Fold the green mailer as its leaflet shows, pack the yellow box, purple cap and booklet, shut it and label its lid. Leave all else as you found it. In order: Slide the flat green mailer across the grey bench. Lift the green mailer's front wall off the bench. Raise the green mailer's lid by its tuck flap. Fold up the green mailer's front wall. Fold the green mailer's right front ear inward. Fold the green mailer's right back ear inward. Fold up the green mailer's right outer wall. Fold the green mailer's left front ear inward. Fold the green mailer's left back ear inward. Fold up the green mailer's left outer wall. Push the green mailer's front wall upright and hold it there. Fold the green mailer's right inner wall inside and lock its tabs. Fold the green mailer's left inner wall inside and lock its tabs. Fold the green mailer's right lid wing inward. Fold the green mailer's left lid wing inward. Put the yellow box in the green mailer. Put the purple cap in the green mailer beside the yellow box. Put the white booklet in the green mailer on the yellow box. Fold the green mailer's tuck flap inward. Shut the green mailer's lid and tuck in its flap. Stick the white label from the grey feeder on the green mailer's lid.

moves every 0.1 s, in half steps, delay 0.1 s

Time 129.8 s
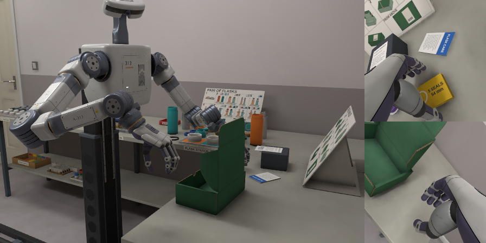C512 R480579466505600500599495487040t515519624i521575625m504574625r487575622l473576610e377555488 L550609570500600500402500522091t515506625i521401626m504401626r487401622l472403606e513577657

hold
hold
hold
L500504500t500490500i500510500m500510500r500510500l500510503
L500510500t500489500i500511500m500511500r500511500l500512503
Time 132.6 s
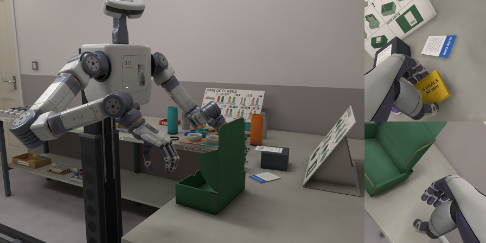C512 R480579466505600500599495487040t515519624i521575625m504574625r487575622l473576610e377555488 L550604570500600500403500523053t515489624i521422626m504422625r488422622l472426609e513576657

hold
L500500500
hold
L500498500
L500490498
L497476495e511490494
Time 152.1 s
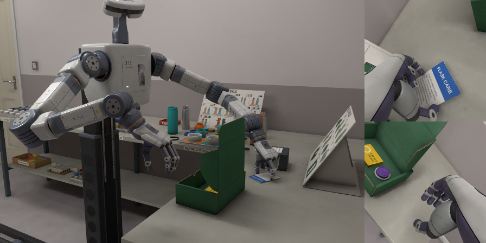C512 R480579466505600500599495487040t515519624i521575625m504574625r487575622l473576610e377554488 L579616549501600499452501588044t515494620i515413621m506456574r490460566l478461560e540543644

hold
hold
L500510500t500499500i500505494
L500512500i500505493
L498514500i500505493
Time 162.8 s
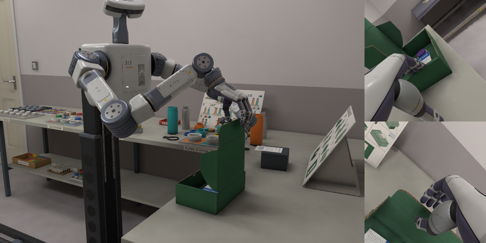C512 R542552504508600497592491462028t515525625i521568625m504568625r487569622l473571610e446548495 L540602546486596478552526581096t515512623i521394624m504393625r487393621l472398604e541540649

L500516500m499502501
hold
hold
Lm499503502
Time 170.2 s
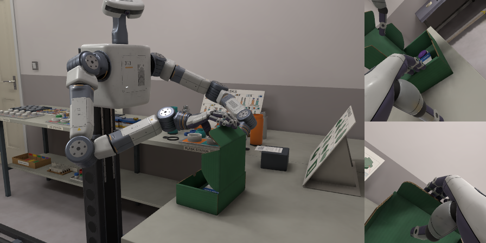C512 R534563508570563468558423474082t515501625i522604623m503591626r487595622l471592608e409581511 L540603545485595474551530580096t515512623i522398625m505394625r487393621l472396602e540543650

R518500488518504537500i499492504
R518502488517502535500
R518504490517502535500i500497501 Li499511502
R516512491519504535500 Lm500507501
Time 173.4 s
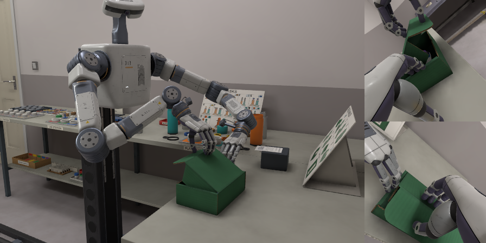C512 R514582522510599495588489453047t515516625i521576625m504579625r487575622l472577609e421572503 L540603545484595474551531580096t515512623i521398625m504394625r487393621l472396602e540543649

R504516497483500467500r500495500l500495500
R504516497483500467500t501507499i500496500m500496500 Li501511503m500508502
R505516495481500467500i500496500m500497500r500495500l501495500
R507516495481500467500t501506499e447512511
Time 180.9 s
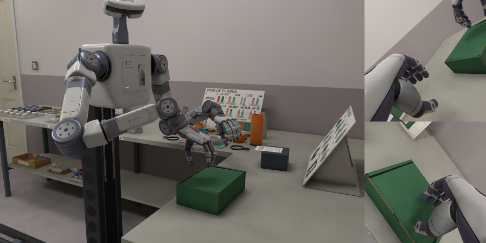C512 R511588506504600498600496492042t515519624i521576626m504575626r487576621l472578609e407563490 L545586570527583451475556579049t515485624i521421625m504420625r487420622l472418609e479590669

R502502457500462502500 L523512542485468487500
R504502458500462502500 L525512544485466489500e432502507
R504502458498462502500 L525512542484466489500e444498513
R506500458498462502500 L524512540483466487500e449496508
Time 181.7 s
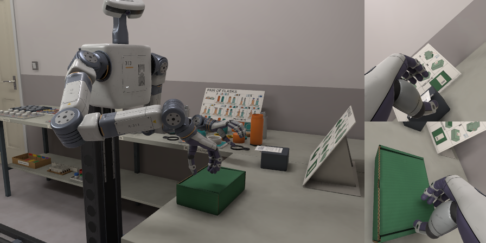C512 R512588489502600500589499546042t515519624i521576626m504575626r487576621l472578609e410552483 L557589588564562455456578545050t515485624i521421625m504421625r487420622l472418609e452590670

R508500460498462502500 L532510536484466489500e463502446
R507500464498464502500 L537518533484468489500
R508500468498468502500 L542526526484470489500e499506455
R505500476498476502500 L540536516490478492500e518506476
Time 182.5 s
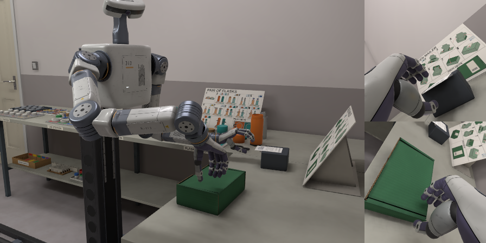C512 R515588478500600499567501574042t515519624i521576626m504575626r487576621l472578609e425547483 L571599597582548469456588518050t515485624i521421625m504421625r487420622l472418609e450592658

hold
hold
hold
hold
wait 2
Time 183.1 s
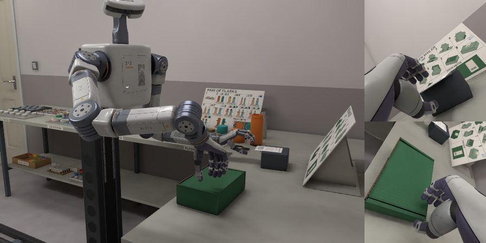C512 R515588478500600499567501574042t515519624i521576626m504575626r487576621l472578609e425547483 L572600597582548469456588518050t515485624i521421625m504421625r487420622l472418609e451592658

R498500500
hold
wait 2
L504500499t500495500i500505500m500505500r500505500l500505500
L509500496
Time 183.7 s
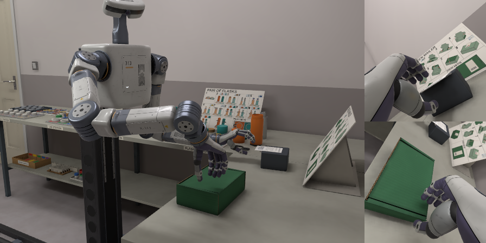C512 R514588478500600499567501574042t515519624i521576626m504575626r487576621l472578609e424547483 L572600597582548469456588518050t515485624i521421625m504421625r487420622l472418609e451592658

L519500492t500495500i500505500m500505500r500505500l500505500
L526500489498500500500t500496500i500505500m500505500r500505500l500505500
L532498487t500496500i500504500m500505500r500505500l500505500
L530500488498502498500i500504500m500505500r500505500l500505500
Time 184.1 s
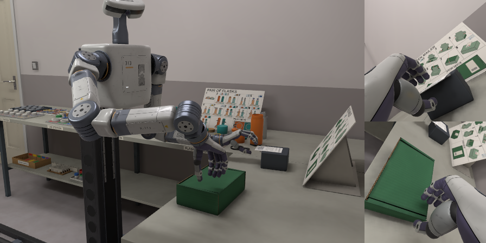C512 R514588478500600499567501574042t515519624i521576626m504575626r487576621l472578609e424547483 L576599595582548469456588517038t515480624i521427625m504427625r487427622l472425609e454593656

L523500491t500496500i500504500m500505500r500505500l500505500
L513500495t500496500i500504500m500505500r500505500l500505500
L505498497t500496500i500504500m500505500r500505500l500505500
Lt500496500i500504500m500505500r500505500l500505500
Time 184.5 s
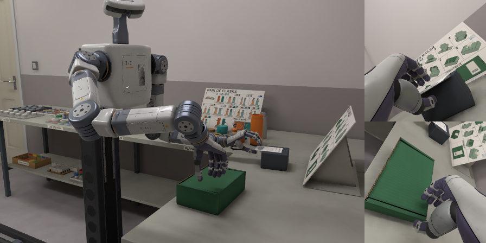C512 R514588478500600499567501574042t515519624i521576626m504575626r487576621l472578609e424547483 L580599593582547468456588517028t515475624i521432625m504434625r487433622l472431609e460593655

L500500500t499496500i500504500m500505500r500505500l500505500
Lt499495500i500504500m500505500r500506500l500505500
Lt500495500i500504500m500505500r500506500l500505500
Lt500495500i500504500m500505500r500506500l500505500
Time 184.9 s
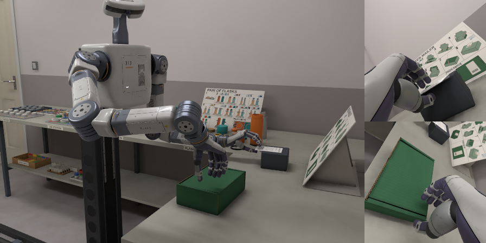C512 R514588478500600499567501574042t515519624i521576626m504575626r487576621l472578609e424547483 L580599593582547468456588517017t515470624i521437625m504440625r487439622l472437609e460593655

Lt500495500i500504500m500505500r500506500l501505500
Lt500495500i500505500m500505500r500506500l501505500
Lt500495500i500505500m500505500r500505500l500505500
Lt500495500i500505500m500505500l500504500
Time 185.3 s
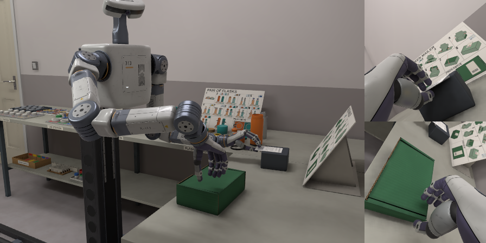C512 R514588478500600499567501574042t515519624i521576626m504575626r487576621l472578609e424547483 L580599593582547468456588517006t515465624i521442625m504446625r487447622l473444609e460593655

Lt500495500i500505500m500501500
Lt500499500i500505500
L500498500t500495498i500501499m500503498r500504500l500504500
L500496500t501490496i500503498m500505498
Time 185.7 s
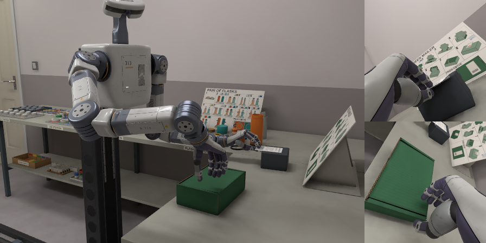C512 R514588478500600499567501574042t515519624i521576626m504575626r487576621l472578609e424547483 L580599593582547468457588517002t515463625i521447626m504446626r487448622l472447609e460593655

L500490500t502485494i500505497m500506497r501503499
L500484500t501485495m501505498r501504498
L498474500r501505498
L495464503t501488496i499505498r500504498
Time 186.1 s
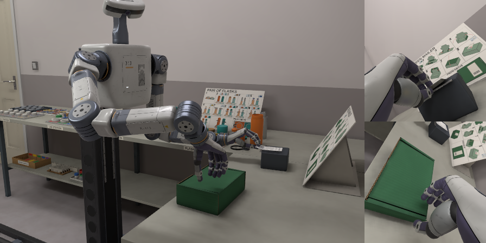C512 R514588478500600499567501574042t515519624i521576626m504575626r487576621l472578610e424547483 L580597593582547468457588517000t515459624i521447625m504449625r488451622l472450609e459593654

L487454505i499506498
L483448505m500505498
L481448508
L485454507
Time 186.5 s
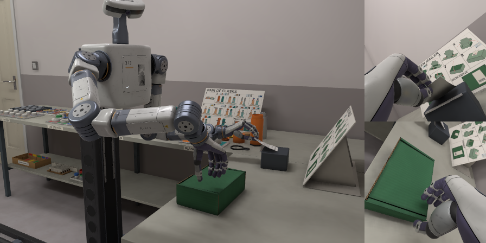C512 R514588478500600499567501574042t515519624i521576626m504575626r487576621l472578609e424547483 L578587594582547468456588517000t516458624i521447625m504449625r488454620l472450609e455593649

L491468504
L494480501
hold
hold
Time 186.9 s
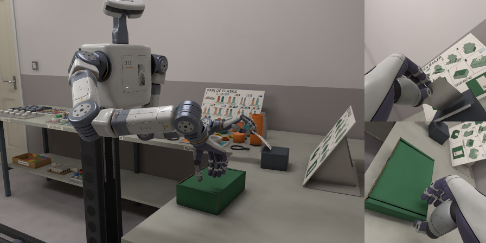C512 R514588478500600499567501574042t515519624i521576626m504575626r487576621l472578609e424547483 L576581595582547468456588517000t516458624i521447625m504449626r488454620l472450609e451593645

hold
L500500500
hold
Le504500507
hold
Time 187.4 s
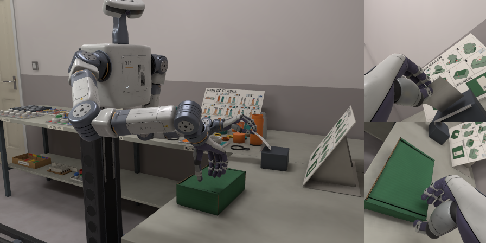C512 R514588478500600499567501574042t515519624i521576626m504575626r487576621l472578609e424547483 L575581595582547468456588517000t516458624i521447625m504449626r488454620l472450609e451593645

Le504502511
Lt500490496
Le504500509
R500500500
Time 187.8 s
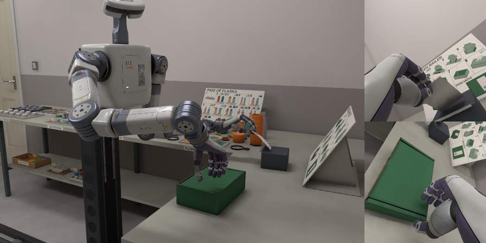C512 R514588478500600499567501574042t515519624i521576626m504575626r487576621l472578609e424547483 L576581595582547468456588517000t516459624i521447625m504449625r488454620l472450609e451593647

Le504500509
hold
Le504502511
hold
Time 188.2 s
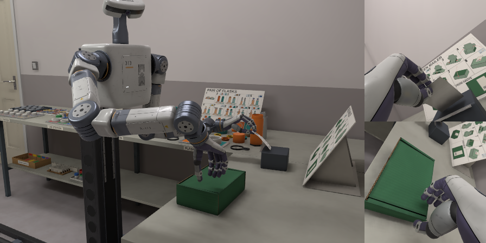C512 R514588478500600499567501574042t515519624i521576626m504575626r487576621l472578609e424547483 L575581595582547468456588517000t515459623i521447625m504449625r488454620l472450609e452593649

Le505500513
hold
Le507500515
hold
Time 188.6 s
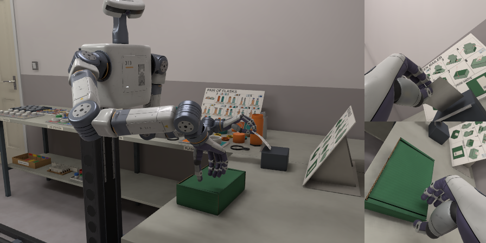C512 R514588478500600499567501574042t515519624i521576626m504575626r487576621l472578609e424547483 L575581595582547468456588517000t515459623i521447625m504449625r488454620l472450609e453593651

Le513500524
Le517500535
Le523498544
Le534496556
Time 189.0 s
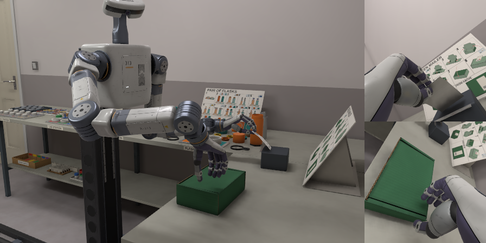C512 R514588478500600499567501574042t515519624i521576626m504575626r487576621l472578609e424547483 L576581595582547468456588517000t515459623i521447625m504449625r488454620l472450609e455593656

Rt500505500i500494500m500494500r500495500l500496500 L500496498e541494561
L494490491e533494544
Ri500494500m500494500l500496500 L485482476e528494529
Rt500504500i500495500m500495500r500495500l500496500 L471474455500502500500e530494518
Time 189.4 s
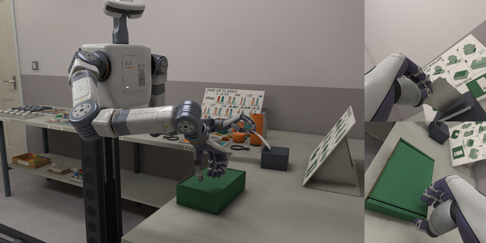C512 R514588478500600499567501574033t515522624i521571626m504570626r487572621l472574609e424547483 L575579594582547468456588517000t515459623i521447625m504449625r488454620l472450609e462592666

Rt500504500l500495500 L457472437t500491497m500505497e522500500
L445480421502504500500e520502486
Rt500504499i499497499m500498499 L439490410502508500500e520502480
Rt500501500i500499500m500500499 L436496407502508500500e524502477
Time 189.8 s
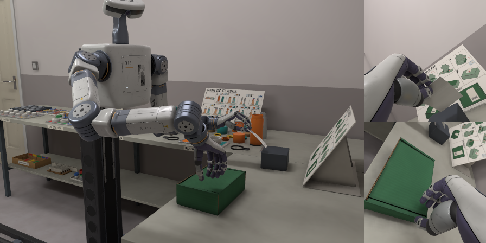C512 R514588478500600499567501574025t515526624i521567626m504566626r487568621l472570610e424547483 L565575580582547466457588518000t515459624i521447625m504449625r488454620l472450609e467592667

L435500409502508500500e529502474
Ri500501500m500501500 L435502409502508500500e530502467
L435502409502508500500e540500465
L435500409502508500500e551496461
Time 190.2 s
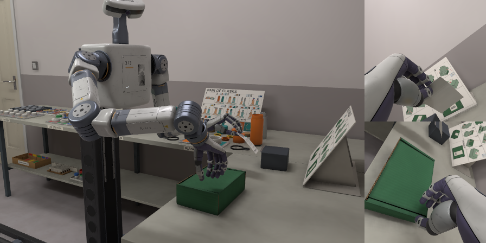C512 R514588478500600499567501574024t515527624i521566625m504566625r487567621l472569610e424547483 L551575560580547463458588522000t515459624i521447625m504449625r487454620l472450609e473592661

L435500409504508499500e560492453
L437500409504508499500e548492444
L437502409502508500500e515496434
L435500407502510500500e487500427
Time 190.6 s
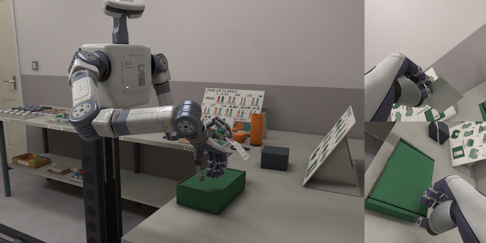C512 R514588478500600499567501574024t515527624i521566625m504566625r487567621l472569610e424547483 L538575541578547459461588526000t515459624i521447625m504449625r487454620l472450609e483591651

L433500407502510500500e476498423
L437500411502508500500e479494425
L442502414502506500500e500486427
L451508420e522478428
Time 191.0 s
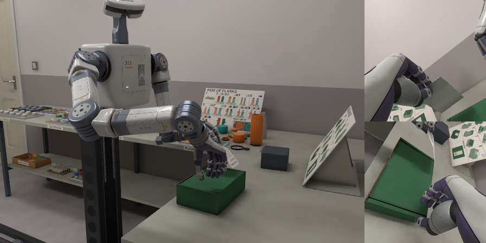C512 R514588478500600499567501574024t515527624i521566625m504566625r487567621l472569610e424547483 L524575522576547456463588529000t515459624i521447625m504449625r487454620l472450609e480590635

L463510428500504500500e531472433
L474512440e525472442
L480510453e519476453
L488508470e514484469
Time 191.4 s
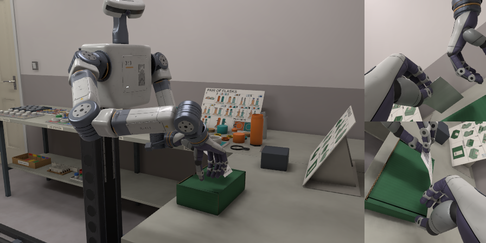C512 R514588478500600499567501574024t515527624i521566625m504566625r487567621l472569610e424547483 L517577507576547454464588530000t515459624i521447625m504449625r488454620l472450609e485585620

L493504483e511490482
hold
L500500498
hold
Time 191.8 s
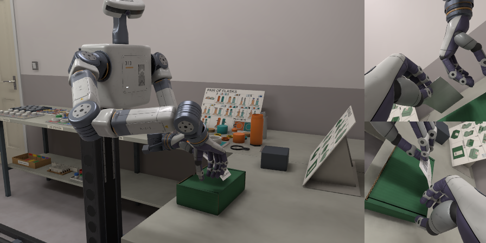C512 R514588478500600499567501574024t515527624i521566625m504566625r487567621l472569610e424547483 L515578504575547454463588530000t515459624i521447625m504449625r487454620l472450609e487582616

Lt499491497i500507497m501504498
hold
L500504500502500498500e510496500
L500510500504502497500e518494500
L500516500507504496500e523492504
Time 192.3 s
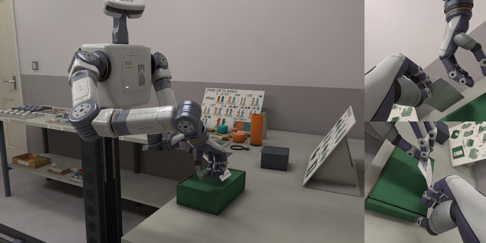C512 R514588478500600499567501574024t515527624i521566625m504566625r487567621l472569610e424547483 L515578504576547454464588531000t515459624i522448625m504449625r487454620l472450609e487582616

L498522500509506496500e523492504
L495528503507504496500e525490503
R503502504 L489532504504504497500e522492500
R509502513 L487530507502502498500e520492498
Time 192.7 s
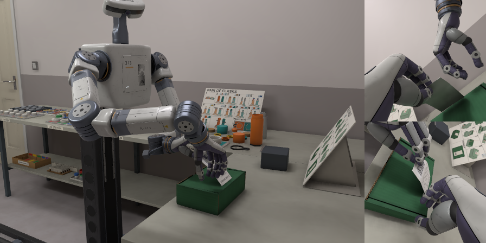C512 R514588478500600499567501574024t515527624i521566625m504566625r487567621l472569610e424547483 L515582504575547454467587536000t515459624i522448625m504449625r487454620l472450609e492580616

R519504525 L485530509e516492497
R533508544 L485528509e515490495
R545514560 L487530509e511492494
R550520566 L491528508e502498498
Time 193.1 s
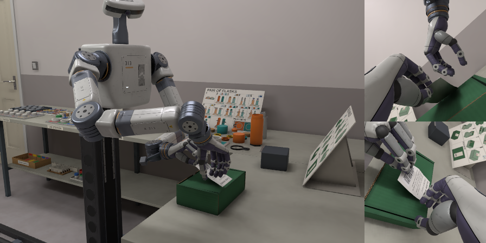C512 R518589483500600499567501574024t515527624i521566625m504566625r487567621l472569610e427548485 L512589506576547454469587537000t515459624i522448625m504449625r487454620l472450609e496578616

R545528560 L493524504
R529534541 L494518501
R515534522500500500500 L496510501
R506528509
